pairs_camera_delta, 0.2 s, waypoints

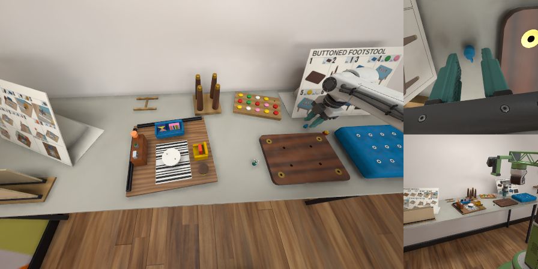R 509 -58 648, 0 54 84, 17 83 -53, 29. Base. Head -3 57. Camera 558, 0 -54 -84

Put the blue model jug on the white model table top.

position x=+0 y=+4 z=+11 rotation rx=-0.4 ry=-0.2 rz=+0.0 | base forward=+0 left=+0 turn_left=+0.0 | head pan=-0.3 tilt=+0.0
